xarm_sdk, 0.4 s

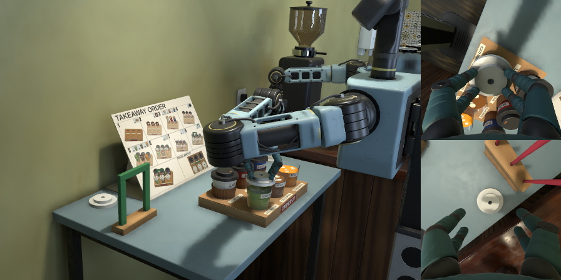R 525 -383 131, 1 0 -100, 74 -67 1, 84, tips 19 -50 131, 19 50 131, -19 51 131, -19 -50 131. L 331 105 140, 1 0 -100, 89 46 1, 42, tips 19 29 131, 19 -30 131, -19 -28 131, -19 28 131. Base. Camera -186 1204 612, 51 -81 -30, -84 -55 4
right.set_servo_cartesian([524.9, -382.9, 131.3, 179.6, 0.0, 48.0])
right.set_gripper_position(639)
right.move_thumb(18.9, -50.0, 131.4)
right.move_index(18.6, 50.1, 131.5)
right.move_middle(-18.6, 50.7, 131.5)
right.move_ring(-18.6, -50.2, 131.4)
left.set_servo_cartesian([330.9, 105.2, 140.4, 179.6, 0.0, 117.7])
left.set_gripper_position(321)
left.move_thumb(19.0, 28.9, 130.7)
left.move_index(18.6, -29.6, 130.8)
left.move_middle(-18.6, -28.4, 130.9)
left.move_ring(-18.6, 27.9, 130.5)
base.move(0.0, 0.0, 0.0)

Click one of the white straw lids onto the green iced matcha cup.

right.set_servo_cartesian([524.8, -382.8, 131.4, 179.6, 0.0, 48.0])
right.set_gripper_position(638)
right.move_thumb(19.0, -49.9, 131.4)
right.move_index(18.6, 49.7, 131.5)
right.move_middle(-18.6, 51.1, 131.4)
right.move_ring(-18.6, -50.7, 131.3)
left.set_servo_cartesian([330.3, 104.8, 136.5, 180.0, 1.1, 117.7])
left.set_gripper_position(207)
left.move_thumb(18.8, 24.1, 129.9)
left.move_index(18.6, -23.8, 129.5)
left.move_middle(-18.6, -21.3, 129.7)
left.move_ring(-18.6, 22.4, 129.5)
base.move(-0.1, 0.0, 0.0)
